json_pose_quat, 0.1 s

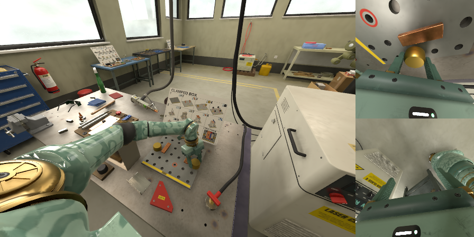R 266 -480 252, -1 0 -100, -91 42 1, 110. L 509 170 33, -14 -31 -94, 91 -42 0, 52. Base. Head 33 37. Camera 151 47 606, 67 44 -60, 55 -84 0
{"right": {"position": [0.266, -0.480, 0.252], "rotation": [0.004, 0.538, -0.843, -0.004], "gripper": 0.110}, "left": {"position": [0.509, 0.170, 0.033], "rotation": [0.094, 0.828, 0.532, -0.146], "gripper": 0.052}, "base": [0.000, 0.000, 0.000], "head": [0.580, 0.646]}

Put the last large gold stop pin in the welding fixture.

{"right": {"position": [0.267, -0.480, 0.252]}, "left": {"position": [0.509, 0.171, 0.031], "gripper": 0.063}}
